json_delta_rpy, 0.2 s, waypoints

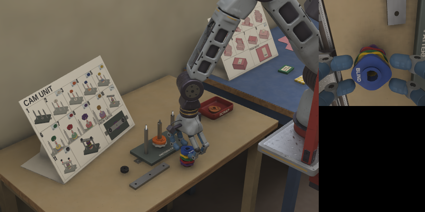R 555 376 832, -1 0 -100, 100 -5 -1, 44, tips 18 -30 131, 18 30 131, -18 30 131, -18 -31 131. Base. Camera -291 1374 1746, 61 -62 -49, -71 -70 1

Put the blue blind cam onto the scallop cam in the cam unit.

{"arm": {"position": {"x": 0.0, "y": 0.0, "z": 0.1}, "grip": 0.21, "thumb": {"thumb_x": 0.0, "thumb_y": 10.0, "thumb_z": 0.0}, "index": {"index_x": 0.0, "index_y": -11.0, "index_z": 0.0}, "middle": {"middle_x": 0.0, "middle_y": -10.0, "middle_z": 0.0}, "ring": {"ring_x": 0.0, "ring_y": 11.0, "ring_z": 0.0}}}
